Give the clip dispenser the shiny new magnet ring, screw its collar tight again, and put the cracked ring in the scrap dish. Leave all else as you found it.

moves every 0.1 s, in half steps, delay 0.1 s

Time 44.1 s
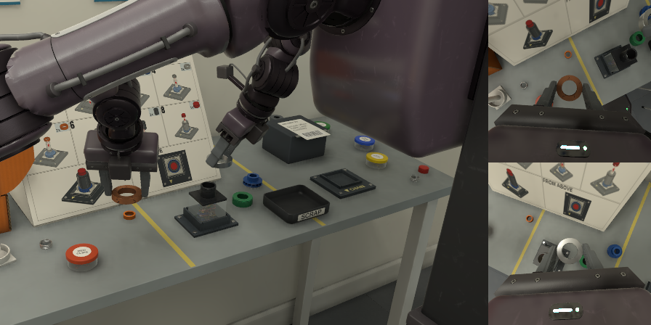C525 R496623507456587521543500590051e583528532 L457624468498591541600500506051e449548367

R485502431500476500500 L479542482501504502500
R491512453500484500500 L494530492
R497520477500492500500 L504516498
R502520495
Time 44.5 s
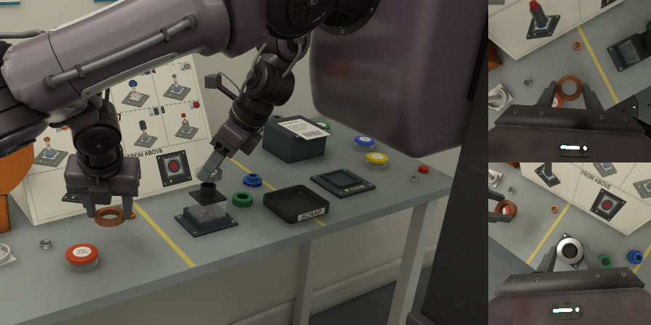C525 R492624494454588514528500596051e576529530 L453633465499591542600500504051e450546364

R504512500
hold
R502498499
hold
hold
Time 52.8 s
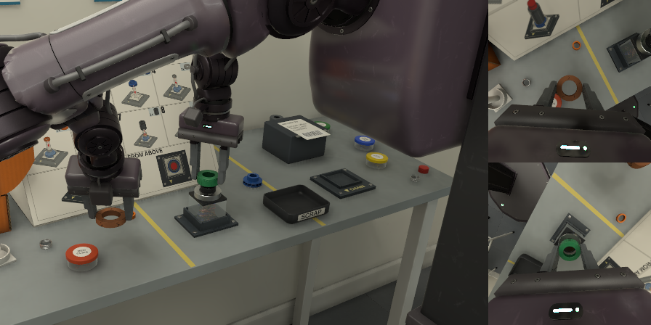C525 R493627493499600500403500524041e551513513 L453633465499591542600500503051e450547364

hold
R502504499501500497500
R504508498
R504510498e498518501
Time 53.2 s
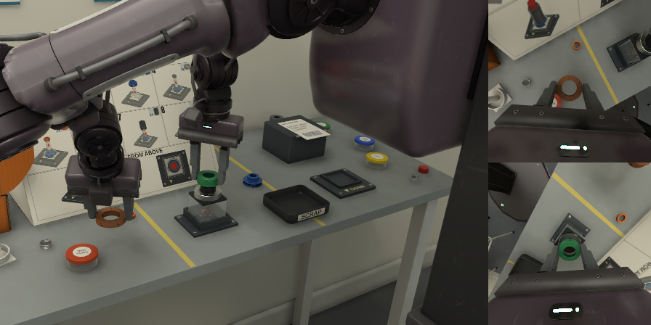C525 R493627493500600500403500525041e550513513 L453633465499591542600500503051e450547364

R504508500500506500500e503524505
R503504501500546500500
R504502500500588500500
R504502500500606500500
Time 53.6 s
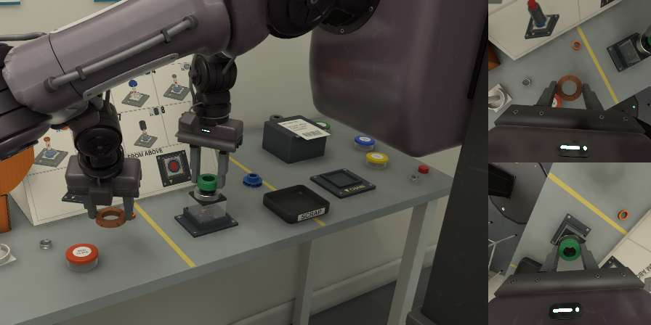C525 R493629493501600500408501538041e551517514 L453633465499591542600500503051e450547364

R504502498500610500500
R504502498500610500500e507534505
R504502498500612500500
R504502498500612500500
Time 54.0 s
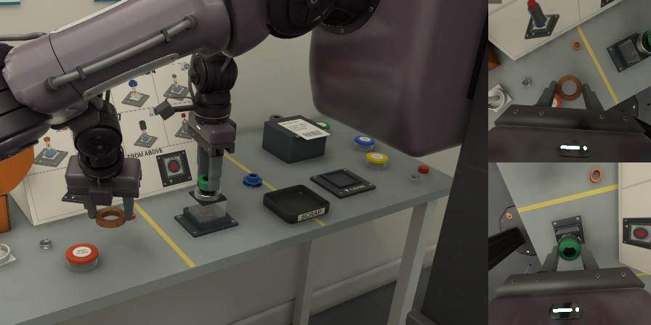C525 R493629493500600500454500589041e554524516 L453633465499591542600500503051e450547364

R504502498500610500500
R504502498500610500500
R504502498498612501500
R504502498498612501500e506528499
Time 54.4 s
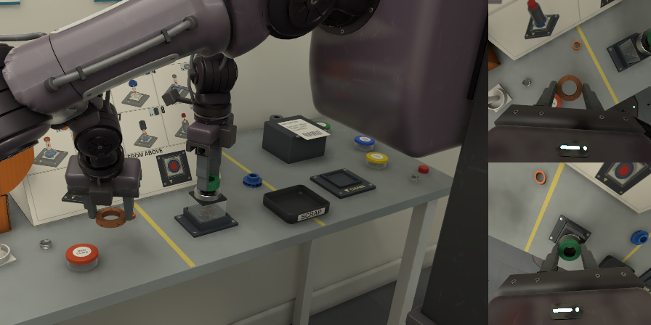C525 R493629494500600500544500590041e557532518 L453633465499591542600500503051e450547364

R504502498500612500500e503518496
R504502498500610500500e498508496
R504502498500610500500e498506496
R504502498500612500500e495502496
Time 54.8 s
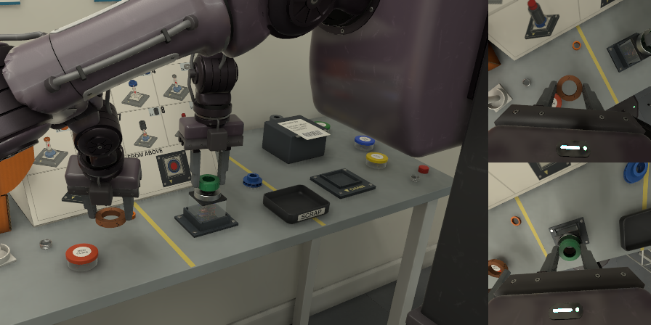C525 R493629494500600500596500527041e558535518 L453633465499591542600500503051e450547364

R504502498500612500500e495502496
R503502496500610500500e495500496
R503502496500610500500e495500496
R504502498500612500500e498504496
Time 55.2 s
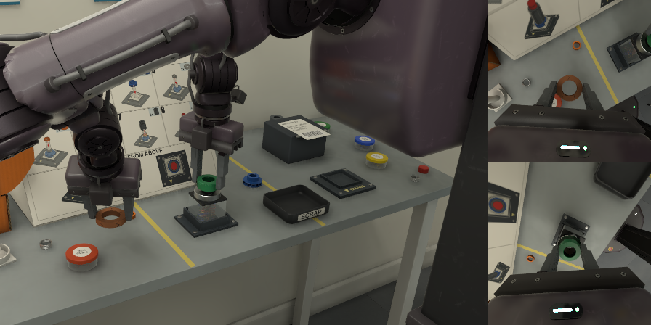C525 R493629494500600500585500447041e558536518 L453633465499591542600500503051e450547364

R504502498500612500500e496498497
R502502499500610500500e495502496
R502502499500610500500e495502496
R502502499501612502500e496500497
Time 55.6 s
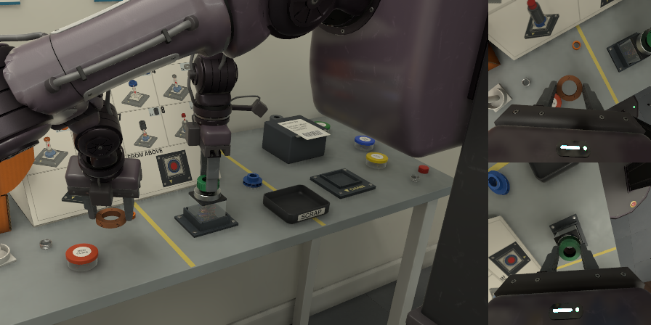C525 R493629493500600500528500404041e558536517 L453633465499591542600500503051e450547364

R502502499501612502500e498506496
R502502499500612500500
R502502499500604500511e504522495
R503502501501564502500
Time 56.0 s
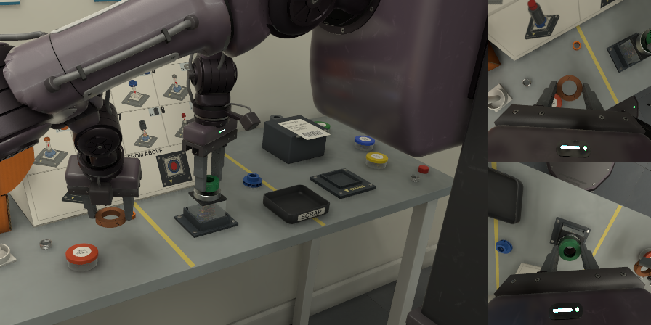C525 R493629493501600500439501421041e558537517 L453633465499591542600500503051e450547364

R503502501500524500500
hold
R502498499501492502500
R504498498501456502500
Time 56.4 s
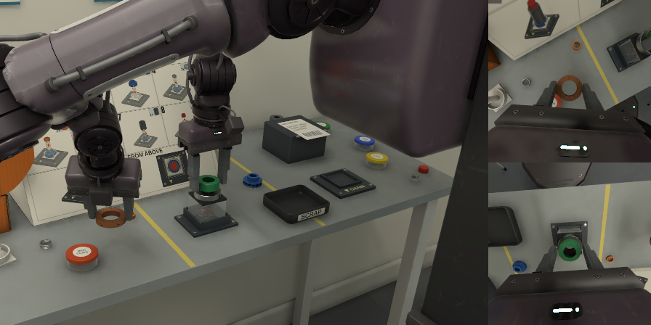C525 R493630493501600500419501442052e558539517 L453633465499591542600500503051e450547364

R504498500500418500500
R504498498500400500500
R502498499500396500500e491468500
R502498499500396500500
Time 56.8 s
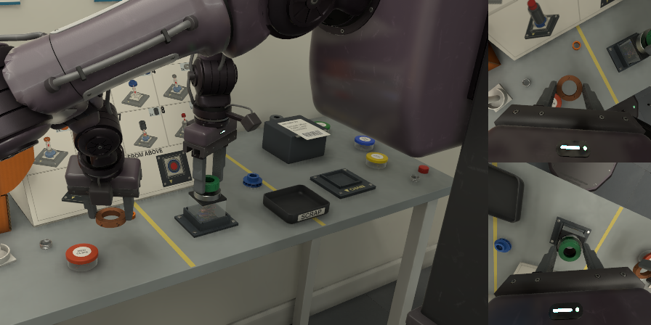C525 R493630493500600501459501409052e558536517 L453633465499591542600500503051e450547364

R502498499500398500500
R504498498500398500500e486468494
R504498500500396500500
R503498501500396500500
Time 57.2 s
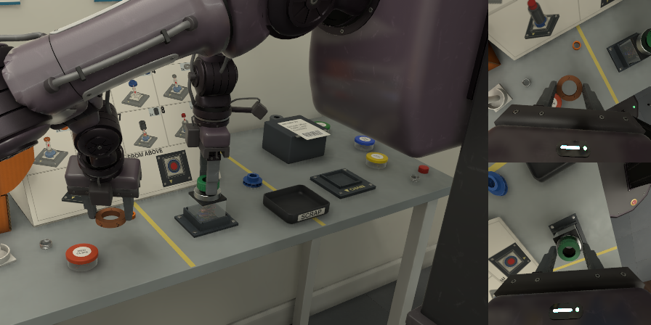C525 R493630493500600501526501403052e555529517 L453633465499591542600500503051e450547364

R502498499500396500500
R502498499500398500500e484468488
R502498499500398500500
R504498498500396500500
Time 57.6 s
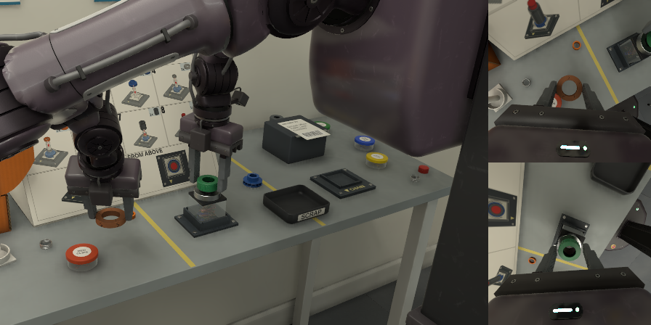C525 R493630493500600500591500459052e553522516 L453633465499591542600500503051e450547364

R504498500500396500500e484468483
R504498500498398501500e489476488
R503498501498398501500e496494497
R502498499500398500500e496502497
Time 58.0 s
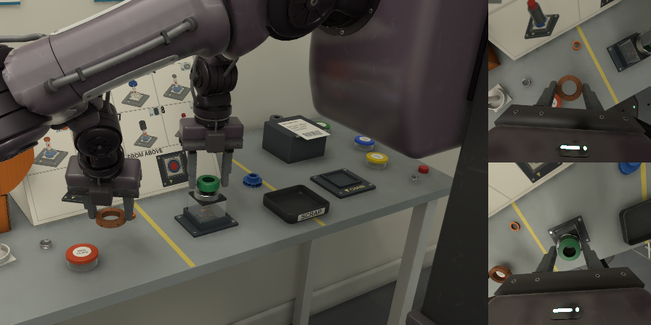C525 R493630493500600500593500536052e550515513 L453633465499591542600500503051e450547364

R504500498500396500500e496502497
R504498498500396500500e497502499
R503496501501396502500e500504500
R503500501501398502500e497500499
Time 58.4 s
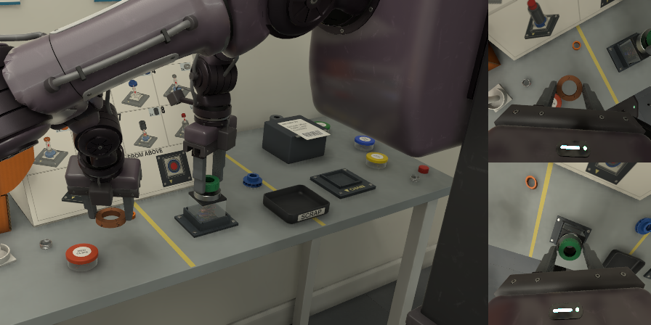C525 R493630493500600499549500587052e550515513 L453633465499591542600500503051e450547364

R503500501500398500500e497502499
R502498499500396500500e497504499
R504498498500396500474e498510496
R502496499500398500500e498504501
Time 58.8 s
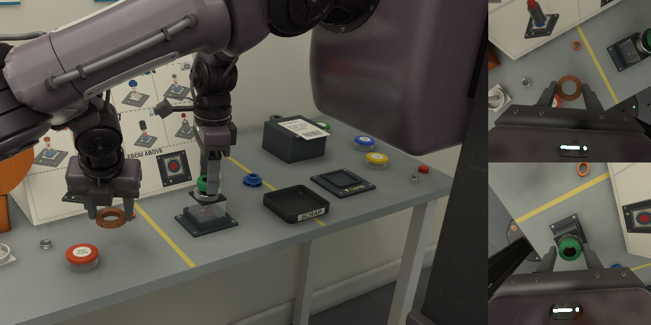C525 R493630493500600500473500596052e550515513 L453633465499591542600500503051e450547364

R504500500500404500500e496498497
R503498501500440500500
R502498499500480500500
R502498499
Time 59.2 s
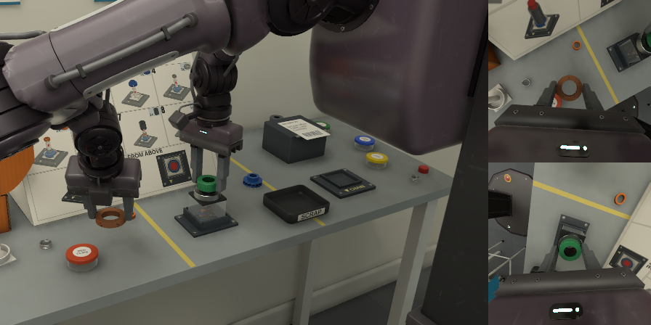C525 R493630493500600500415500553041e550515512 L453633465499591542600500503051e450547364

R504498498500500500500
hold
hold
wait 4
R504498498498544501500
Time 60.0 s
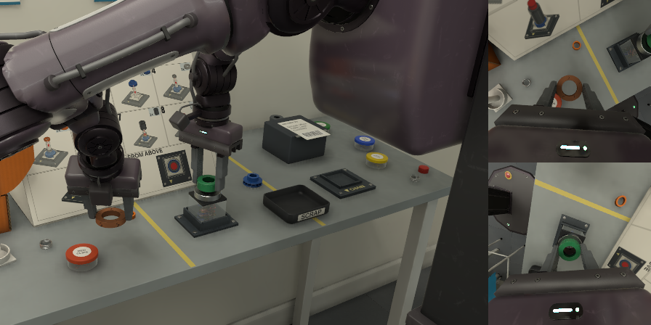C525 R493630493501600500414500552041e550515512 L453633465499591542600500503051e450547364

R504498498500586500500
R504498498500602500500
R504498498500604500500
R504498498498602501500
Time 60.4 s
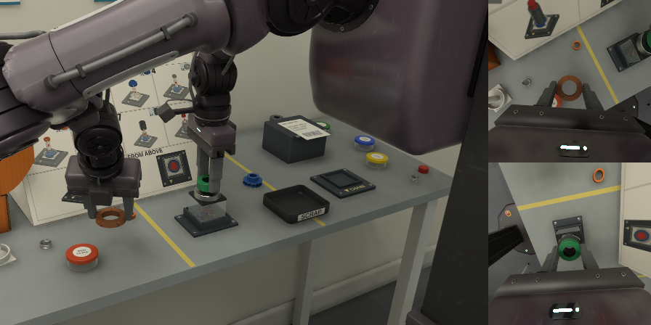C525 R493630493501600500460500592041e552520515 L453633465499591542600500503051e450547364

R504498498498602501500
R504498498500604500500
R504498498500604500500
R504498498500602500500
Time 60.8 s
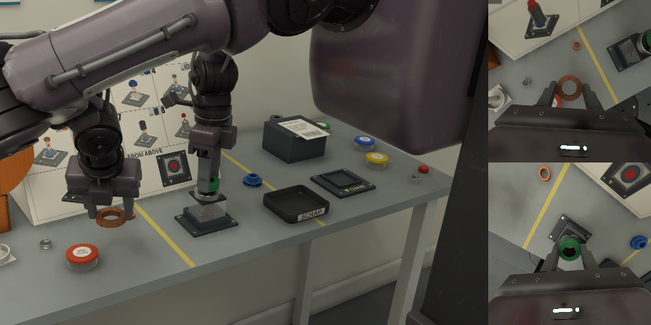C525 R493630493500600500537500593041e555527517 L453633465499591542600500503051e450547364

R504498500500602500500
R504498498500604500500
R504500498497604499500
R504500498497604499500e498512496
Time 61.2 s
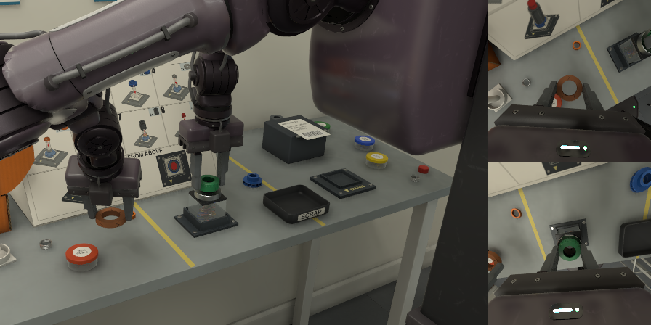C525 R493630493499600500592501539041e558534518 L453633465499591542600500503051e450547364

R504498500500604500500e496504497
R504496498500602500500e495494498
R504498498500602500500e494496497
R504498498499604498500e493498495
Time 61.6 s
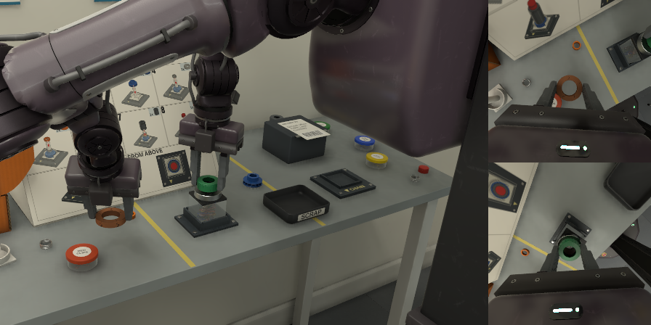C525 R493630493499600500593501463041e559536518 L453633465499591542600500503051e450547364

R504498498499604498500e494504494
R504498500500602500500e495502496
R505498497500604500500e495500496
R505498497498604501500e496500497
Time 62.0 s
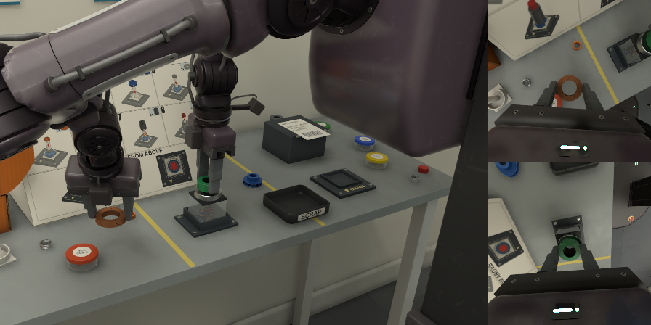C525 R493630493499600501548501412041e558536518 L453633465499591542600500503051e450547364

R504498498497604499500e494494497
R504498498497604499500
R505498497499604498500
R505498497498602501500e504524495
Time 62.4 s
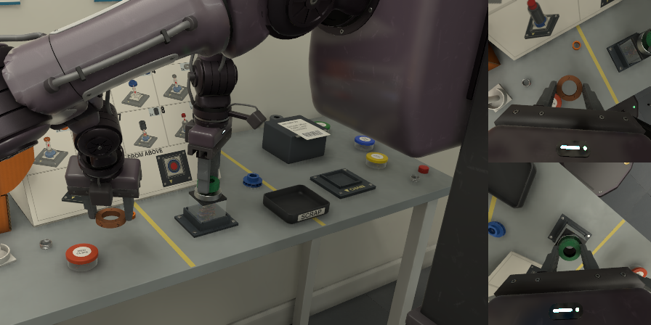C525 R493630493500600501472501404041e558536517 L453633465499591542600500503051e450547364

R504498498498596501511
R504498498497560499500
R504498498497522499500
hold
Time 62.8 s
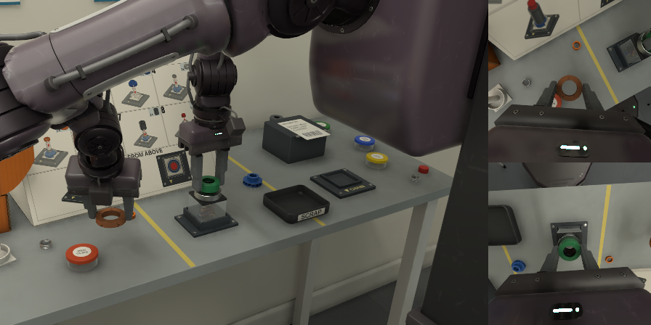C525 R493630493500600501420501440041e559541517 L453633465499591542600500503051e450547364

hold
hold
R503498501500492500500
R503498501501456502500
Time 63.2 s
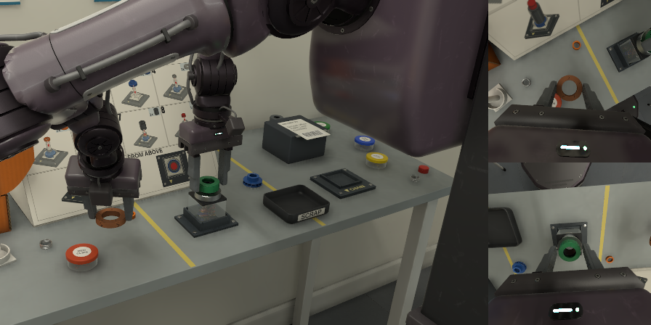C525 R493630493501600500419500441052e559541517 L453633465499591542600500503051e450547364

R503498501501416502500
R504500500500400500500e487470500
R503498496500398500500
R502498499500396500500
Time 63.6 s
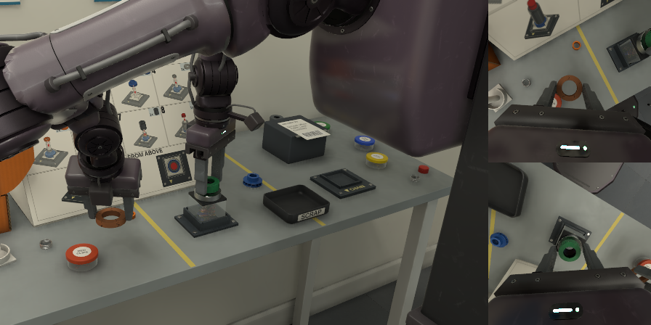C525 R493630493500600500468500405052e558537517 L453633465499591542600500503051e450547364

R502498499500396500500
R503498501500396500500
R504498498500396500500e486468494
R504498498500398500500
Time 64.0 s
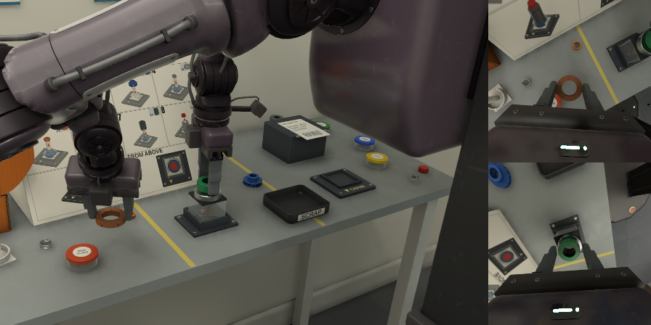C525 R493630493500600500545500410052e556532517 L453633465499591542600500503051e450547364

R503498501501398502500
R502500499500396500500e488468491
R504498498500396500500
R503498501500398500500
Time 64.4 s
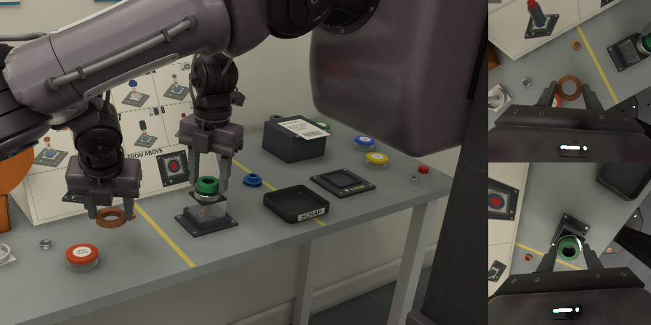C525 R493630493500600500595500469052e554524516 L453633465499591542600500503051e450547364

R503498501500398500500e482466487
R504498498500396500500
R504498498500396500500
R502498499498398501500e494492494
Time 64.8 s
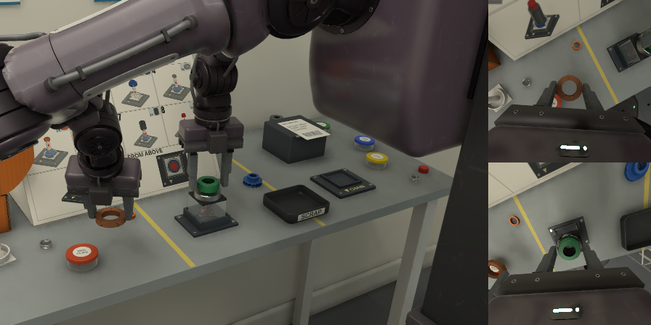C525 R493630493500600500593500536052e551517513 L453633465499591542600500503051e450547364

R503498501498398501500e500504500
R504500500500398500500e497504499
R503498501500398500500e497504499
R502498499500396500500e499508503
